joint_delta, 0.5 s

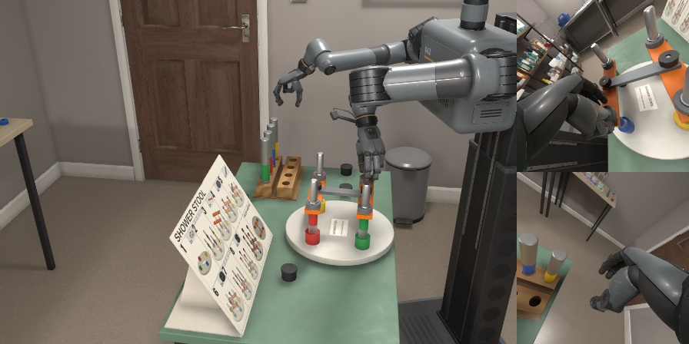R joints -32 64 18 124 37 -65 50, 430 -521 234, 0 -1 -100, 86 -51 0, 49, tips 17 14 124, 26 79 124, 6 80 125, -13 41 67. L joints 89 12 -96 115 98 -101 -146, 294 -38 174, 0 0 -100, 5 -100 0, 39, tips 17 -20 123, 26 -75 125, 6 -76 125, -13 -40 64. Torso joints 713. Base. Camera 800 1314 916, -12 -88 -46, -99 15 -3

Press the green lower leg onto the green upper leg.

R499500501500500500500499t500500500i500500500m500500500r500500500 L438568559442621574767506t500504500i500498499m500498499r500500502 B500500500
